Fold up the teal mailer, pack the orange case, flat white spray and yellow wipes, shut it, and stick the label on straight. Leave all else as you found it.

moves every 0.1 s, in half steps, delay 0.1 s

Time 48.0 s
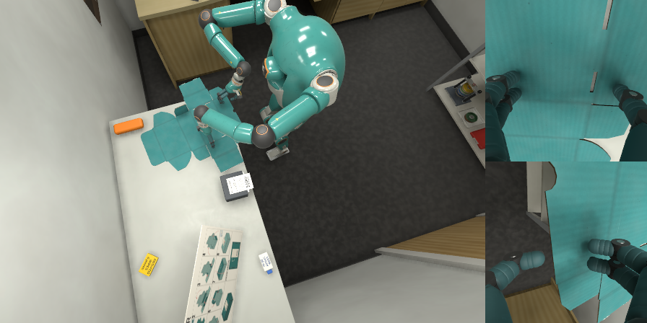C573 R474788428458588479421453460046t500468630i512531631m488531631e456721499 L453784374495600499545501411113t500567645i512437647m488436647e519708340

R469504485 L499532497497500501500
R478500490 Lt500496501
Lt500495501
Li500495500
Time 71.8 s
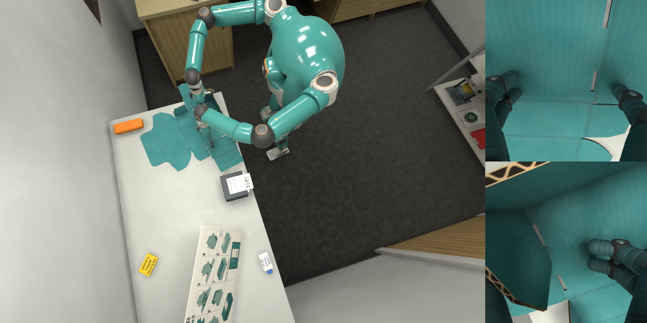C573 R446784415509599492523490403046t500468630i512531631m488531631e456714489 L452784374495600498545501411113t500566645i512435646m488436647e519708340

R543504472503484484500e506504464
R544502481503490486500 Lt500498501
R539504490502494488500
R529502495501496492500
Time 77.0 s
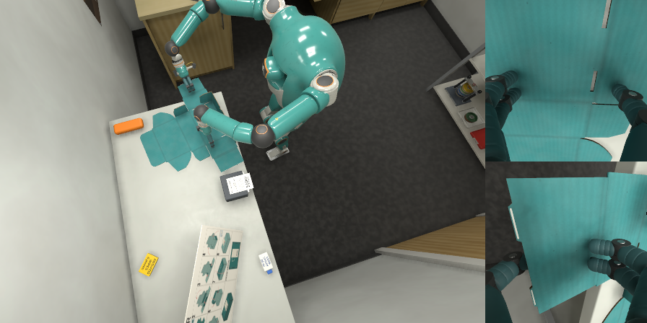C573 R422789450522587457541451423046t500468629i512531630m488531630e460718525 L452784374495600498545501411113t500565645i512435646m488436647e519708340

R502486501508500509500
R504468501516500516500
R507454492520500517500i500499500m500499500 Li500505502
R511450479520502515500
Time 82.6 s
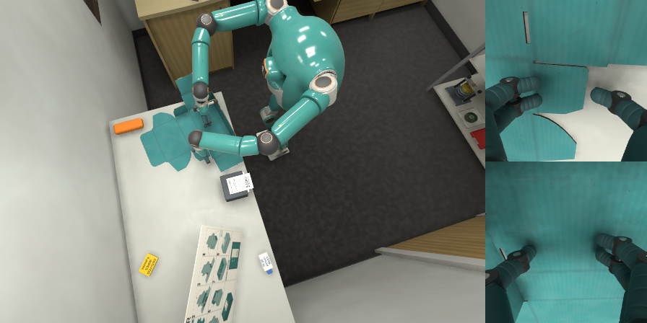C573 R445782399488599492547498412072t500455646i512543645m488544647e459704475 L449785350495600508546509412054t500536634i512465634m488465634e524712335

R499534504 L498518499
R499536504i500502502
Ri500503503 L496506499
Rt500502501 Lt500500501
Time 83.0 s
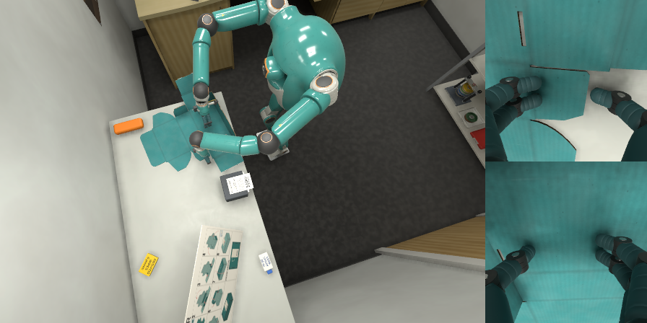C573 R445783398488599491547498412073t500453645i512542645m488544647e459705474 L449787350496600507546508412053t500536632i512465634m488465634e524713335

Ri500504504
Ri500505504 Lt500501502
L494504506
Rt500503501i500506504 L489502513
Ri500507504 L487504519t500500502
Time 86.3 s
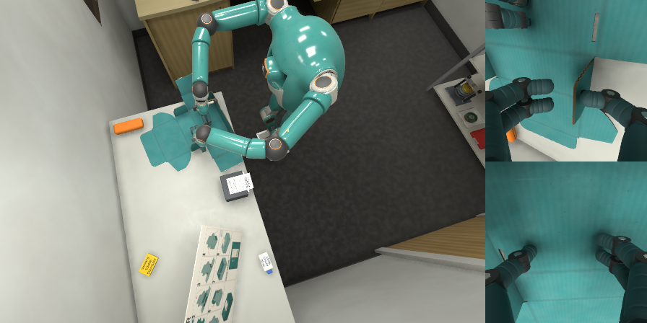C573 R445782399489599490547497412071t500455646i512544647m488544647e459705475 L441774366467590529536540416023t500521626i512481627m488481627e531712328

Rt500499500 L476524538525504513500t500501501i500499501m500499501
L478534535525504513500t500498501i500502501m500502501
Ri500513501 L481540525520504511500i500503501m500503501
L491520503502502501500t500496500i500504500m500504500
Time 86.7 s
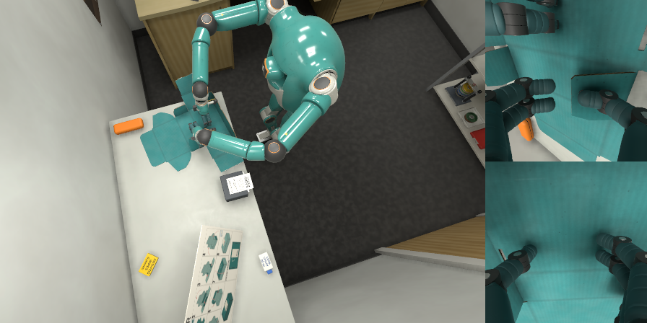C573 R445782399489599490547497412071t500455646i512544646m488544647e459705475 L437780375460580545529557423020t500520627i512482628m488482628e531722329

Rt500499500i500514501 L501492479480496489500t500496500i500505500m500505500
L505476466470494483500t500495499i500505499m500505499e483440507
L506478464468494483500t500495499i500505499m500505499e479442512
L503490461470494482500t500502503i500496503m500496503e477458520
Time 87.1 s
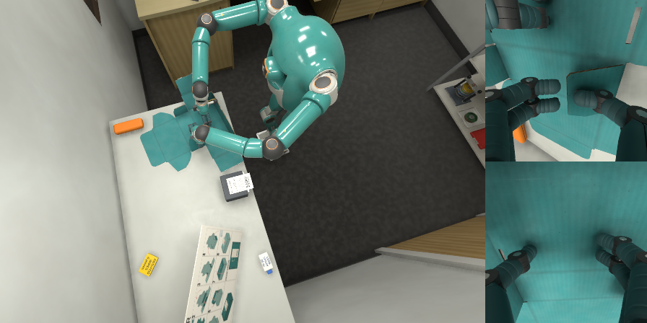C573 R445782399489599490547497412071t500455645i512544646m488544647e459705475 L438776369467591527536539415010t500514626i512488628m488488628e528712331

Rt500498501 L498504461471494480500t500505504i500495503m500495503e471470528
L496508463470494482500t500505503
L498508463470494482500t500497501i500503501m500503501
Ri500514502 L497506465472494482500t500493500i500505500m500505500
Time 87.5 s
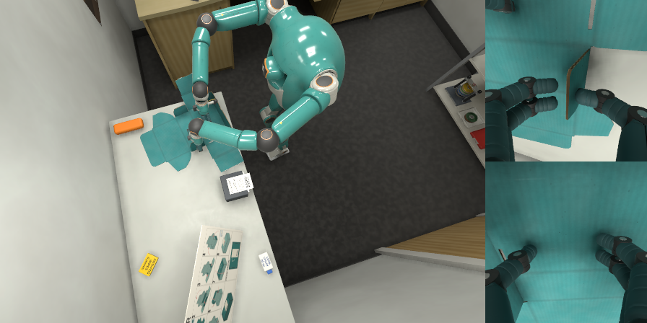C573 R445782399489599491547497412071t500455646i512544646m488544647e459705475 L439777360480598505544513411017t500518630i512484631m488484631e521707337

Ri500515502 L497508472478494484500
Rt500497500 L496508482486498491500t500495500i500505500m500505500
L497508491t500497500i500505500m500505500
L497508495t500497500i500505500m500505500
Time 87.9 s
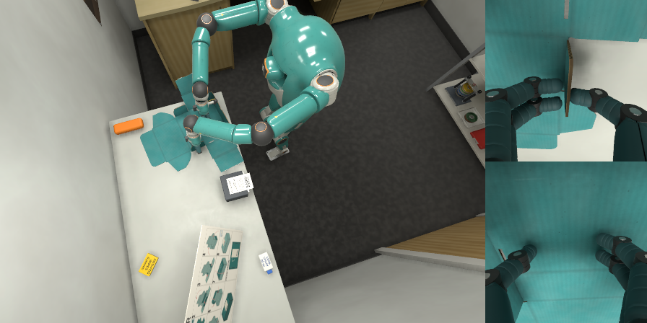C573 R445782399489599490547497412072t500455646i512544646m488544647e459705475 L439777356487599493546500411004t500511630i512490631m488490631e518706342

L497510495t500496500i500505500m500505500
R501538503508502503500i500516501 L497510497t500500499i500501499m500501499
L499510497t500495496i500504497m500504497
L499512496t500491493i500507495m500507495
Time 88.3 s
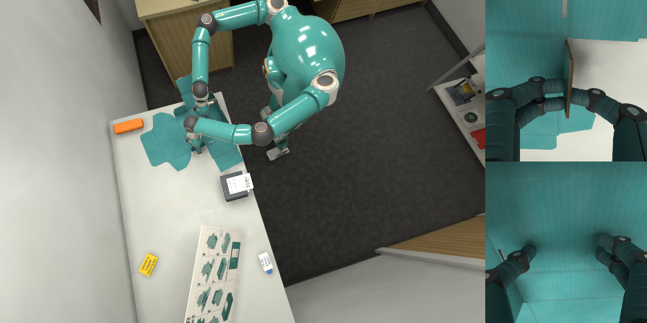C573 R445782399489599491547497412072t500455645i512544646m488544647e459705475 L439778356487599493546500411000t500510629i512493630m488493630e518706342

Ri500517501 L497512495t500489492i500509495m500508495
Lt500490493
Lt500490494m500508496
Rt500497500
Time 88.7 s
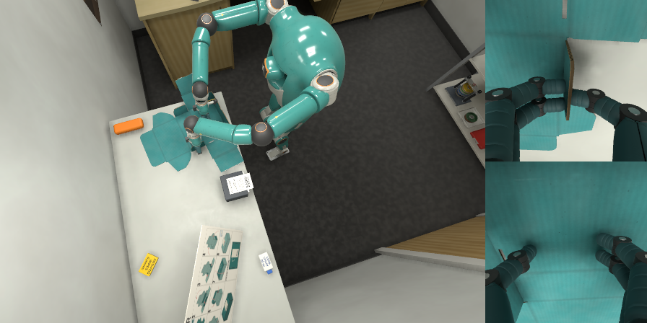C573 R445782399489599491547497412072t500455645i512544646m488544647e459705475 L439778356487599494546501411000t500509628i512493629m488493629e518707342

hold
Ri500517501 L499508496
L508500501497500501500t500489493i500510495m500509495
L520490511496500505500
Ri500518501 L530486518496500507500
L535488520496500507500
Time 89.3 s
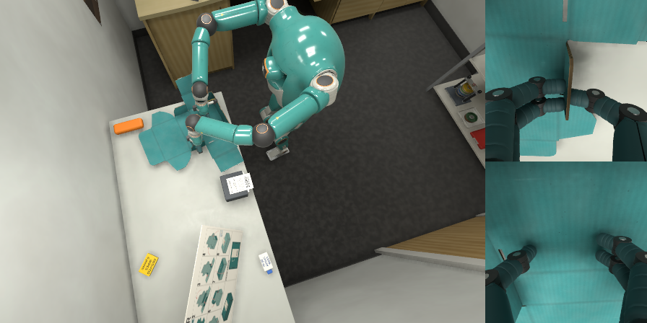C573 R445782399490599491547497412072t500455645i512544646m488544647e459705475 L441777357484598492546500411000t500508628i512493630m488493629e520705339

L537494521496500507500
Rt500496501 L540500520497500508500e525480477
L542508520498500506500
L542514520496500505500
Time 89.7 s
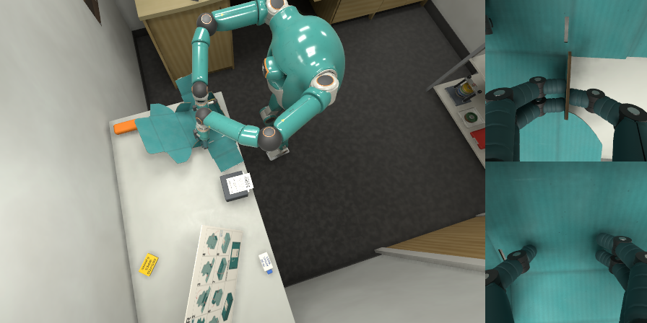C573 R445782399489599491547497412072t500455645i512544646m488544647e459705475 L447773361477597488546500411000t500508628i512494630m488493629e525700334

L540520520497500503500
Ri500519500 L539526517499500504500
Rt500496500 L537532517499500504500
L533534515499500504500i500510493m500509497
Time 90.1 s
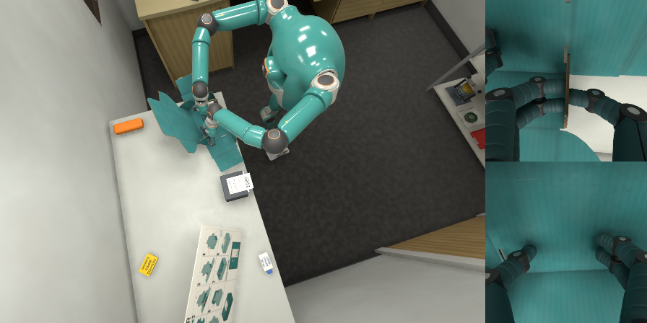C573 R445782399489599491547497412072t500455646i512544646m488544647e459705475 L456775366471594485546500411000t500508628i512493631m488493628e530699330

L522528510499500502500
hold
Ri500520501
hold
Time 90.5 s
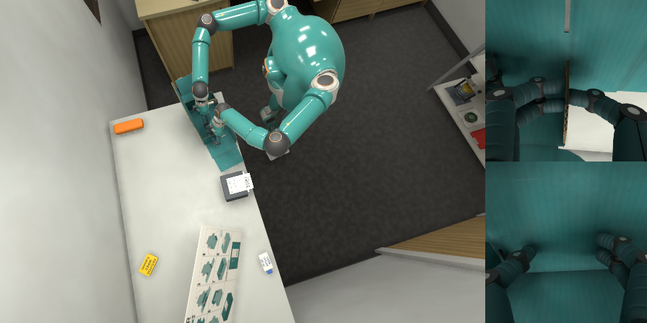C573 R445782399489599491547497412072t500455646i512544646m488544647e459705475 L460778368468594484546500411000t500508628i512493631m488493629e530700329

R501536503t500494500i500522500m500502500 Li500511492
R501524503t500493500 L499508497
R501510503i500523500
R503494499t500499500e504484489 L499506497
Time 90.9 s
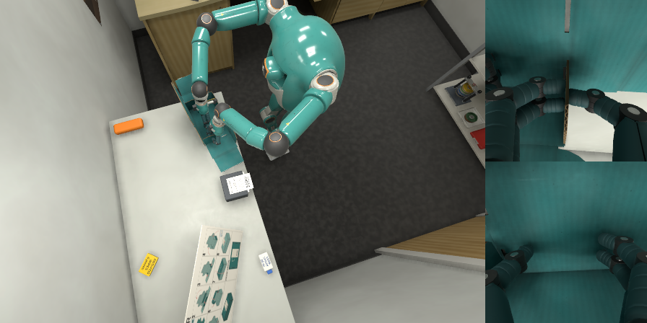C573 R445782400489599491547497412083t500449646i512552647m488546647e459705476 L460778368469594484546500411000t500508628i512493631m488493629e530700329

R503478497503500503500t500504500i500507499m500497498 L499506497
R506440502492498497500t500511493i500493499m500488487
R508414515480498489500t500513490i500489500m500488486
R504406527473496485500t500509492i500488500m500489487 Lt500490494i500511492
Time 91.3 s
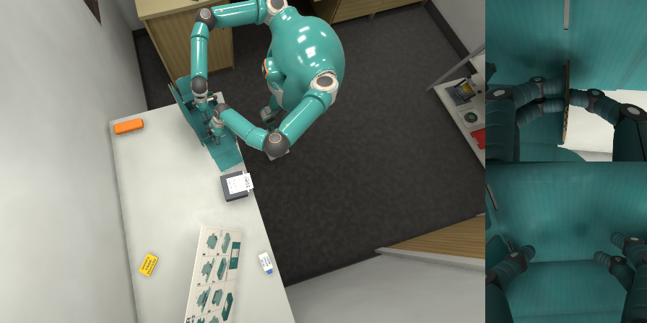C573 R446770400492599485547490412070t500459641i512557646m488535637e457698482 L459778367469594484546500411000t500508628i512493630m488493630e530700329

R499412535473496485500t500507491i500488500m500497493e492470592
R483434556480498489500t500503496i500488497m500497497e496476592 Li500511491
R468454576489498496500t500506493i500488492e503486592
R458472587494498498500i500487486e507494591
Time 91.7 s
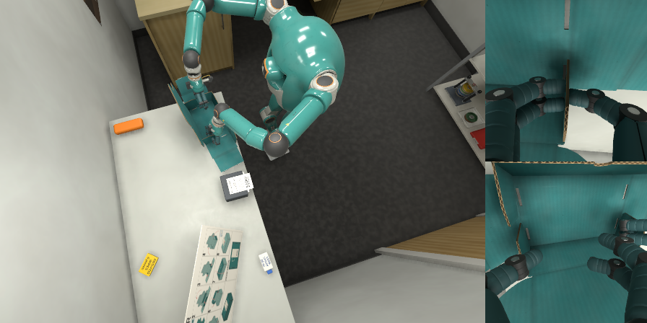C573 R443753412499595470548474416053t500466633i512542644m488530631e457693503 L459778367469594484546500411000t500508628i512493630m488493630e530700329

R453476590494498498500t500499500i500488487e511496586
R452488592495498496500t500498501i500496493e514502583
R450490591494500498500t500499500i500497497
R450502591492498499500t500502498
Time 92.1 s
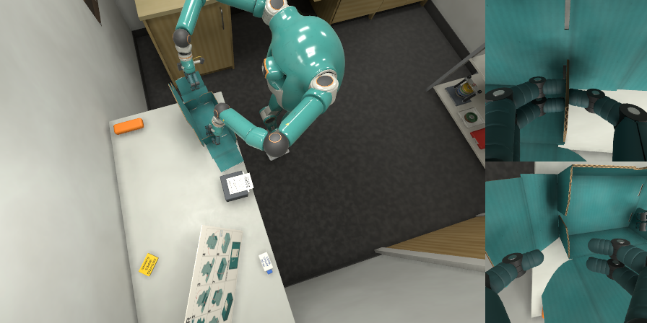C573 R434749430500594466549470418047t500466631i512532632m488530631e459692517 L459778367469594484546500411000t500508628i512493630m488493629e530700329

R450516591487496500500t500502500i500501500
R448528590485498499500i500498498m500497499
R449532588484498499500t500500501i500499499m500499500e526520560
R450532586484496499500t500502499i500498499m500497499e525518551
